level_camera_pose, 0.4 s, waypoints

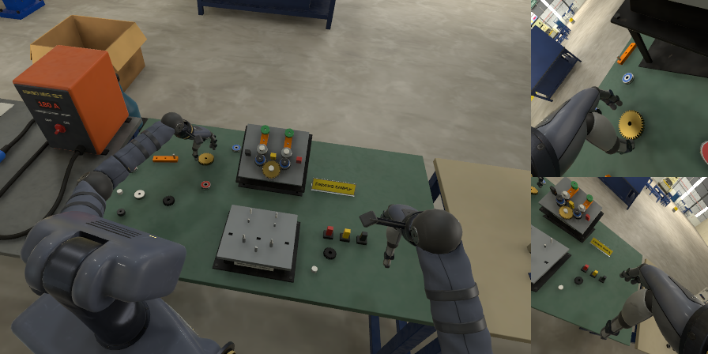R 300 638 397, 0 100 0, 21 0 98, 96, tips 15 -12 123, 21 106 124, 4 106 125, -13 107 122, -28 104 102. L -201 892 931, 0 100 0, -63 1 -77, 69, tips 15 -5 125, 23 -89 125, 6 -89 125, -10 -40 66, -21 -39 60. Base. Camera 938, 3 74 67, 100 -4 0
R575659349500600500521500598096t500500500i500500500m500500500r500500500l500500500 L450723483500600500437501423069t500500500i500500500m500500500r500500500l500500500 B500500500

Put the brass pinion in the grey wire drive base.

L450731483500600500437500423070m500499500
